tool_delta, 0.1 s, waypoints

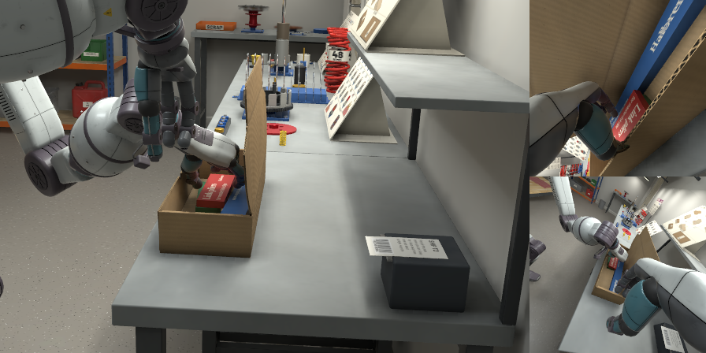R -136 256 1003, 1 100 0, 23 0 97, 56, tips 21 20 153, 30 96 155, 6 96 154. L -81 438 1393, 7 77 64, -100 6 4, 39, tips 21 -16 153, 21 -99 155, 9 -53 86. Base. Camera 1221, 1 29 96, 100 -4 0

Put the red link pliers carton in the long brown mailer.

R501500499500500500501t499500500i500499500m500500500 L497500497501499500503t500502500i500500500m500499505 B499500500
